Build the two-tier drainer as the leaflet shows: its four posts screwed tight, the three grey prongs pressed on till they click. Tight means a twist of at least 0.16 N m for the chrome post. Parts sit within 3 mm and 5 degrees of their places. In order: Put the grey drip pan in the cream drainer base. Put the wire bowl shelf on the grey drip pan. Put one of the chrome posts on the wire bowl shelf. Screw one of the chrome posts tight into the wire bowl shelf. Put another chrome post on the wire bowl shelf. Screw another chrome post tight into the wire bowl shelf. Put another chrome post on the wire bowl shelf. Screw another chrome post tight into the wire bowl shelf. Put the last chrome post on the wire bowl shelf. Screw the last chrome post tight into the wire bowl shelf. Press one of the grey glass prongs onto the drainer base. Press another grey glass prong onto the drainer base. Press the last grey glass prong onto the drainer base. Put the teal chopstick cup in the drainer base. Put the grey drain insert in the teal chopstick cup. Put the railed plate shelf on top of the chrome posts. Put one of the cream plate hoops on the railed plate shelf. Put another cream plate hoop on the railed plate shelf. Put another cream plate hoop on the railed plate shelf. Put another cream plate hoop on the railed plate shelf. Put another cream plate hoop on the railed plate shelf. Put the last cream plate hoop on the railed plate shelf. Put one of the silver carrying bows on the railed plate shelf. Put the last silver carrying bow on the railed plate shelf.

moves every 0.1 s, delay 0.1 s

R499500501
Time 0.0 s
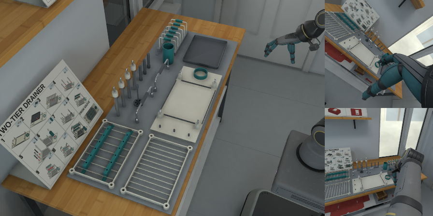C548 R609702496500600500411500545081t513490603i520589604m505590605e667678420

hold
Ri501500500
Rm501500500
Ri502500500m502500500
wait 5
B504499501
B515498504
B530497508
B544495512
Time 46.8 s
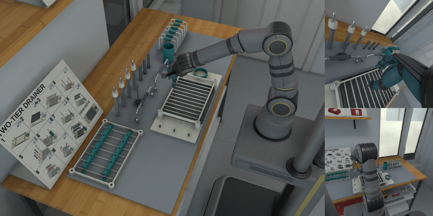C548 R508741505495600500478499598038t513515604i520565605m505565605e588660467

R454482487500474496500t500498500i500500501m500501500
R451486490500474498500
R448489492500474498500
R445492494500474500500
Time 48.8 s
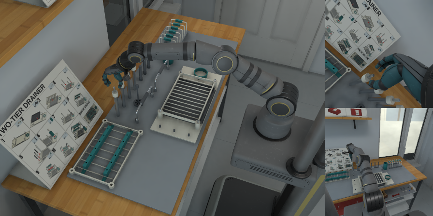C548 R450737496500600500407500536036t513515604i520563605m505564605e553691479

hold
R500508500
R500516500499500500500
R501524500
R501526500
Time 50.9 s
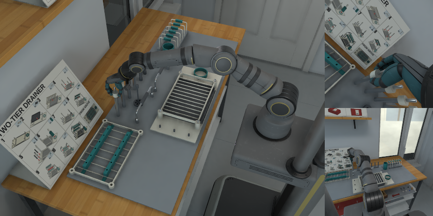C548 R450749496500600500407500536020t513522605i520554605m505555605e553693480

Rt501515495i499494498m500494497
Rt502518494i499491497m500491496
hold
Ri498491498m499490497
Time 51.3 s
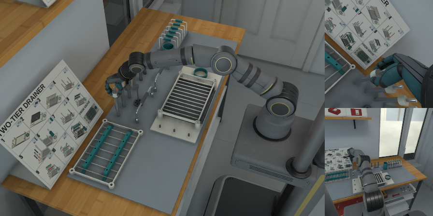C548 R450749496500600500407500536017t513525604i520554605m506555605e553693480

hold
hold
Ri499491497
hold
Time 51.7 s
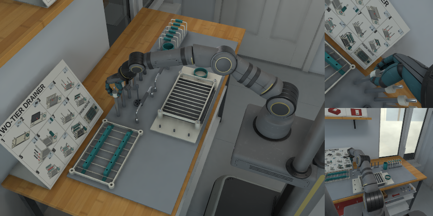C548 R450749496500600500407500536017t513524604i519554605m505554605e553693480

R501497501
R500484501
R501467501
R502449501
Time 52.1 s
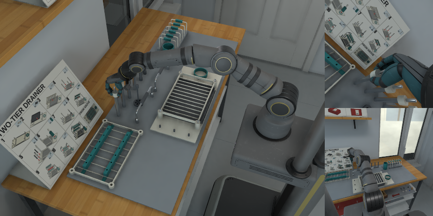C548 R450749496500600500407500536017t513524604i520553605m505554605e553692480

R505439500
R513441499
R524449498e524468503
R540464497
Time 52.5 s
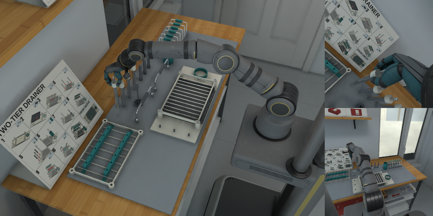C548 R451733496500600500407500536017t513524604i520553605m505554605e554689479

R554478497
R566490496
R573498495
R576502495t500517494m500492496
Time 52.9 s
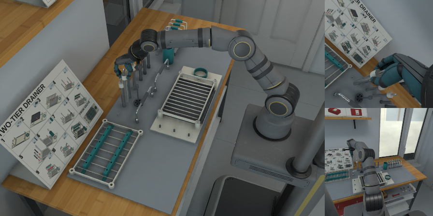C548 R464724495499600500407500536017t513524604i520553605m505554605e568674480

R574504495500500499500
R566507496
R554510496
R539514498
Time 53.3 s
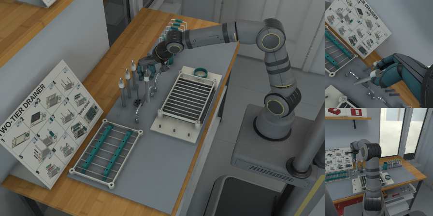C548 R486725493499600500407499536017t512524604i520553605m505554605e588661474

R525517499
R515520500
R508520500
hold
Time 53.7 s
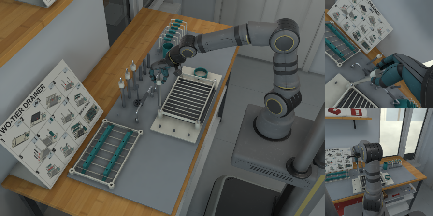C548 R496729492500600500407500536017t512524604i520553605m505554605e595659469

R501508500
hold
hold
R500500501t502517495
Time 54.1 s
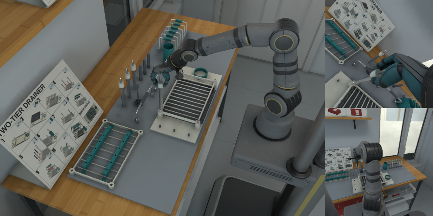C548 R497733492500600500407500536017t512524604i520553605m505554605e594659469

hold
hold
hold
R498501500
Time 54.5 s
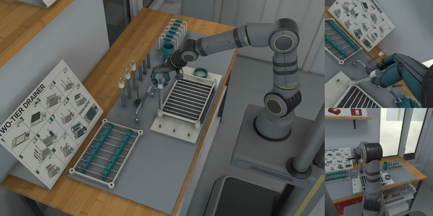C548 R497733492500600500407500536017t512524604i520553605m505554605e594659469

R497503499
R497504499
R498505499
R499505500
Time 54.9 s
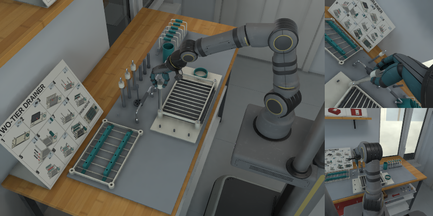C548 R497734492500600500407500536017t512524604i520553605m505554605e594659470

R500506501
R500507501
R501507502500500501500
R500499500500500500500
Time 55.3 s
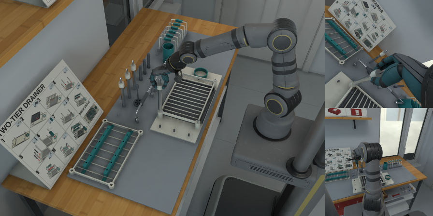C548 R496735492500600500407500536017t512524604i520553605m505554605e593659470

hold
hold
hold
Rt503517494
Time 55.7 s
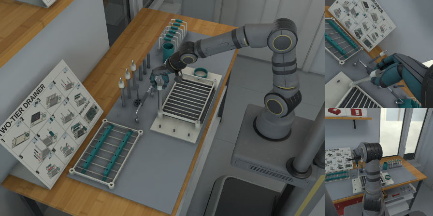C548 R496735492500600500407500536017t512524604i520553605m505554604e593659470

hold
R499498501
R499493501
R500491501
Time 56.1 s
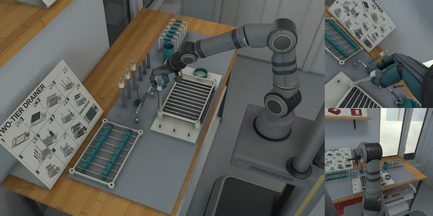C548 R496735492500600500407500536017t513524604i520553605m505554604e593659470

R500494501
hold
R500500501
hold
hold
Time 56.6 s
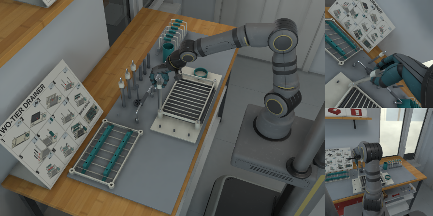C548 R496733492500600500407500536017t513524604i520553605m505554604e594659470

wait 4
R500501500
R501502500
R502503500
R502503500
R501504501
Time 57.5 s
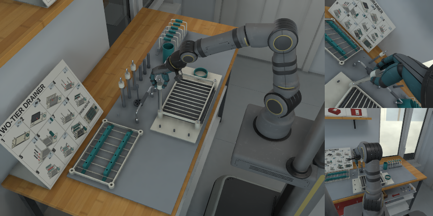C548 R496734492500600500407500536017t513524604i520553605m505554604e594659470

R500505501
R500506501
R500507501499500500500
R500507502
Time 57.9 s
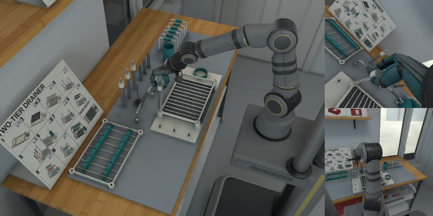C548 R497735492500600500407500536017t513524604i520553605m505554604e593659470

R500507503498500500500
R501505503
hold
R500499500500500500500
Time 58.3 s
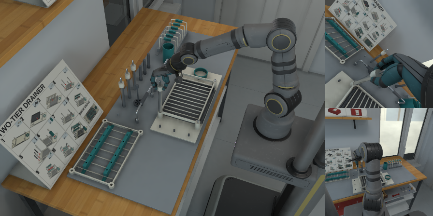C548 R497737492500600498407500536017t513524604i520553605m505554604e593659471

hold
hold
hold
hold
hold
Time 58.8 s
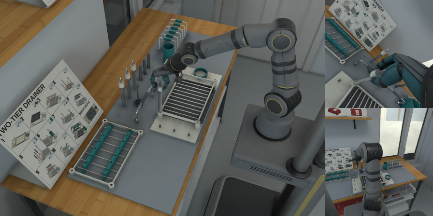C548 R497737492500600499407500536017t513524604i520553605m505554604e593659471

R500500500501500500500
R501500500502502500500
R501500500502511500500t501517495i498491497m500492497
R501500500501522499500
R501500501500536499500
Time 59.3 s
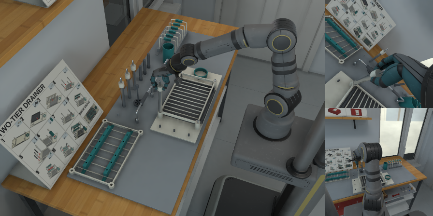C548 R497737492500600500409500541017t513525604i520553605m505554605e593659470

R500500501500547500500
R500500501501558501500
R500500502502566501500
R500500502502570501500
